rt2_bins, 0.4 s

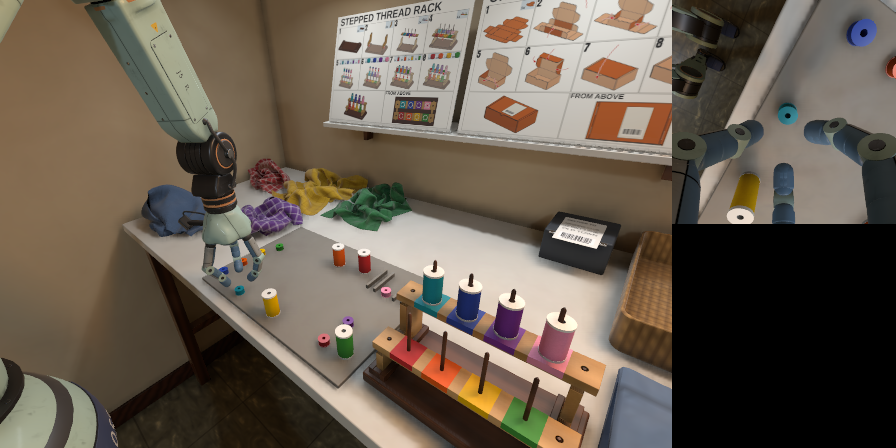R 352 121 842, 0 -1 -100, 100 0 0, 38, tips 0 -28 147, 23 14 146, -24 13 146. Base. Camera 108 -431 1228, 62 64 -46, 69 -72 -8

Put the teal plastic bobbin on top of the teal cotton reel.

0 126 133 114 128 128 128 186 128 128 128 128 128 128 128 128 128 128 128 128
